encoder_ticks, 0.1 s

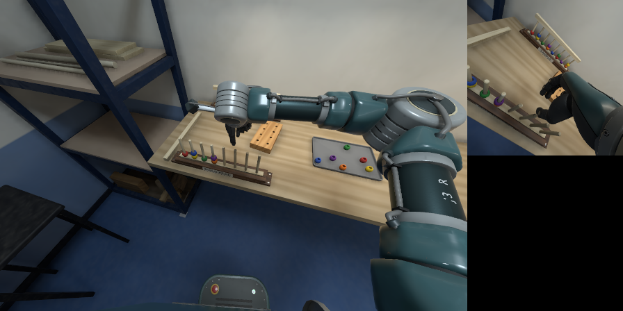R joints 98 26 -92 111 60 -91 91, 532 19 1046, 1 -1 -100, 99 -12 1, 28, tips 15 26 124, 23 68 126, 7 68 125, -10 40 66, -22 39 59. Torso joints 699. Base. Camera 132 1 1417, 65 3 -76, 5 -100 0
3162,2341,1006,3306,2726,1010,3089,28,15,26,124,23,68,126,7,68,125,-10,40,66,-22,39,59,699,0,0,2048

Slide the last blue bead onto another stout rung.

3160,2435,1001,3346,2719,1025,3066,28,15,26,124,23,68,126,7,68,125,-10,40,66,-21,39,60,702,0,0,2048
